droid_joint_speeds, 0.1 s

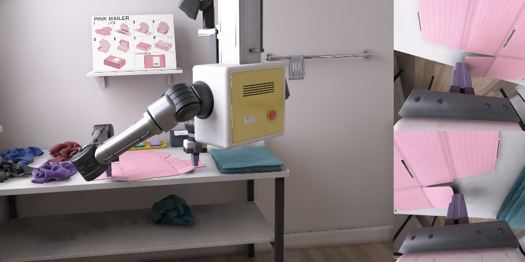R joints 72 32 -100 124 65 -80 118, 361 -76 37, 2 5 -100, -38 -92 -5, 0. L joints 43 44 -49 100 62 -98 20, 505 275 37, -2 -5 -100, -38 -92 5, 0. Torso joints 315. Base. Camera -1128 1145 591, 75 -63 -21, -64 -76 -3

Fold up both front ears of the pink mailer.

[-0.11, 0.02, -0.08, -0.09, -0.14, 0.10, -0.05, 1.00, -0.09, -0.03, -0.04, -0.13, -0.09, 0.15, -0.08, 1.00, -0.003, 0.000, 0.000, 0.00]
